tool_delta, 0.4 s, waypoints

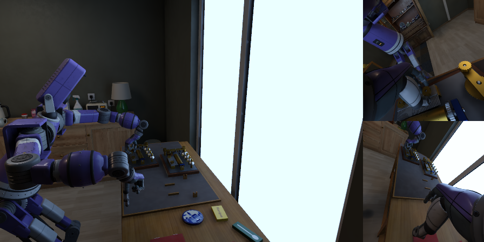R -197 543 808, 0 100 0, 31 0 95, 47, tips 15 4 124, 15 89 126, 7 43 74, -10 40 66. L -369 665 1555, 3 100 0, 87 -2 50, 20, tips 15 -26 124, 27 -66 127, 5 -56 123, -10 -41 57. Base. Camera 748, 0 27 96, 100 0 0

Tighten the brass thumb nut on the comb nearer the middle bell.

R500500500500500500499t500501500i500500500m500500500r500500500 L502500500500500499518t500506501i497493499m502483502r500501508 B500500500
